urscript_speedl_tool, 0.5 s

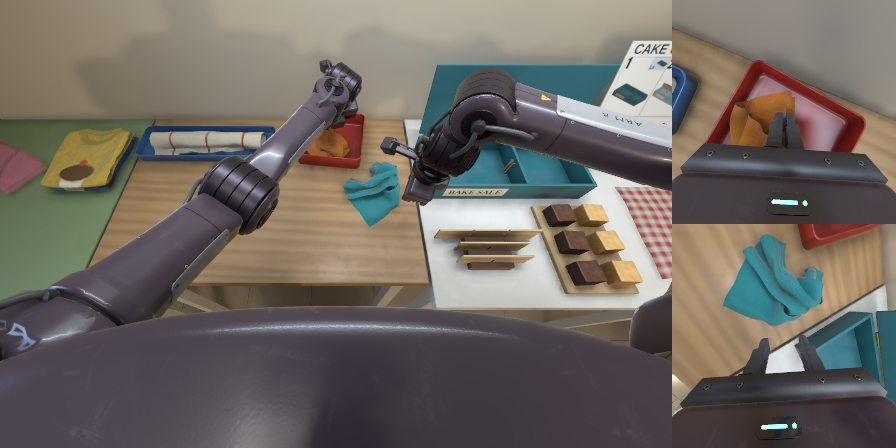R 173 495 357, 0 94 34, 34 -32 88, 42. L -20 548 623, -17 89 42, 95 4 31, 4. Base. Head 0 62. Camera 595, 0 89 47, 100 0 0

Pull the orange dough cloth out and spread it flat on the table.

speedl(in_tool([0.000, 0.000, 0.000, 0.00, 0.00, 0.00]), a=5) # right
rq_move(158) # right
speedl(in_tool([0.000, 0.001, -0.004, 0.00, 0.00, 0.00]), a=5) # left
rq_move(254) # left
set_base([0.000, 0.000, 0.000])
set_head([0.00, 0.00])
